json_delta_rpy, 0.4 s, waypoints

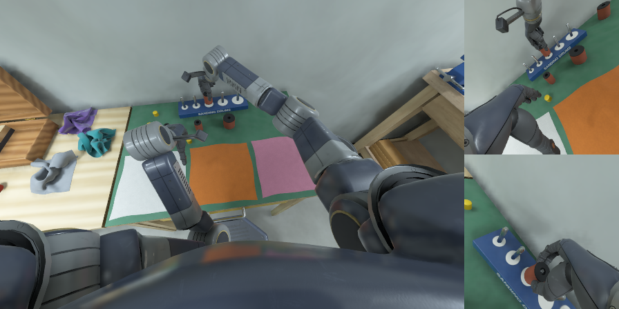R 699 21 904, 0 0 -100, 94 34 0, 31, tips 15 22 124, 24 68 125, 6 69 125, -10 43 56, -22 41 51. L 411 118 925, 0 0 -100, -100 0 0, 96, tips 15 12 123, 21 -106 124, 4 -106 125, -13 -107 122, -28 -104 102. Base. Head -8 61. Camera 99 -9 1395, 48 -7 -87, -14 -99 0

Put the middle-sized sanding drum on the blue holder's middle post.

{"right": {"position": {"x": 0.5, "y": 0.3, "z": -12.2}, "grip": 0.16, "thumb": {"thumb_x": 1.6, "thumb_y": 21.4, "thumb_z": -5.8}, "index": {"index_x": -1.5, "index_y": -10.7, "index_z": -2.9}, "middle": {"middle_x": -0.3, "middle_y": -9.9, "middle_z": -3.8}, "ring": {"ring_x": -0.1, "ring_y": 0.3, "ring_z": -0.1}, "little": {"little_x": 0.6, "little_y": -0.4, "little_z": 0.4}}, "left": {"position": {"x": 0.0, "y": 0.1, "z": 0.0}, "rotation": {"roll": 0.0, "pitch": -0.1, "yaw": 0.0}}, "base": {"forward": -0.2, "left": 0.1, "turn_left": 0.0}}
